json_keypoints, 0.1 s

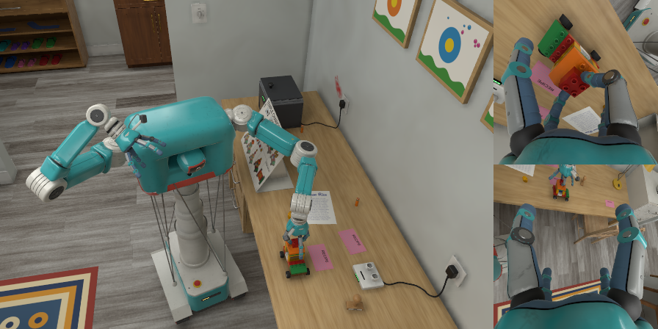R 313 -182 533, 51 55 -66, 62 -77 -16, 126, tips 0 -73 123, 72 0 123, 0 72 123, -72 0 123. L 557 269 133, 1 -1 -100, -25 -97 1, 24, tips 0 18 121, 75 0 122, 0 -19 122, -82 0 120. Base. Camera 1360 -334 1412, -67 32 -67, 43 90 1
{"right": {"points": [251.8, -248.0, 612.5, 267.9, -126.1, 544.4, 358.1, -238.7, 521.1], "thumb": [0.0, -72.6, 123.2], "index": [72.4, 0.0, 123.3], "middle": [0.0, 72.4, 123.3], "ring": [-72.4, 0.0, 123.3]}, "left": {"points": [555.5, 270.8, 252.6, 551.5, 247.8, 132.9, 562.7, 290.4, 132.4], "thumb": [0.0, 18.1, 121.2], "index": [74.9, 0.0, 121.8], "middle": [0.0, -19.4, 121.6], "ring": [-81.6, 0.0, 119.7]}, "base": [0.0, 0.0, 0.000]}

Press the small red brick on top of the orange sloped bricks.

{"right": {"points": [253.6, -247.3, 612.6, 269.6, -125.4, 544.4, 359.8, -238.0, 521.1], "ring": [-72.3, 0.0, 123.3]}, "left": {"points": [555.2, 271.2, 247.2, 551.6, 255.1, 127.4, 559.2, 284.1, 127.1], "thumb": [0.0, 19.1, 121.2], "index": [75.0, 0.0, 121.7], "middle": [0.0, -18.4, 121.6], "ring": [-82.6, 0.0, 119.7]}, "base": [-0.1, 0.0, 0.000]}
